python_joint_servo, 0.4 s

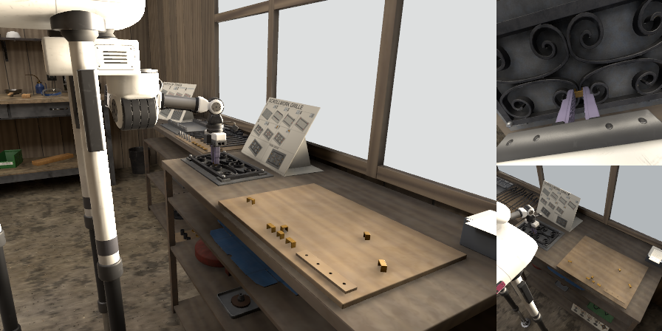R joints -93 91 97 107 90 83 -15, 611 307 38, -1 -1 -100, 2 -100 1, 16. Torso joints 623. Base. Camera 34 -1001 434, 47 84 -28, 87 -49 1
arm.servo_j([-1.619, 1.592, 1.697, 1.862, 1.575, 1.449, -0.263])
arm.gripper.move(0.016)
torso.move(0.623)
base.move(0.000, 0.000, 0.000)

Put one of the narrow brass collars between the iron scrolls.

arm.servo_j([-1.618, 1.586, 1.705, 1.861, 1.584, 1.442, -0.263])
arm.gripper.move(0.000)
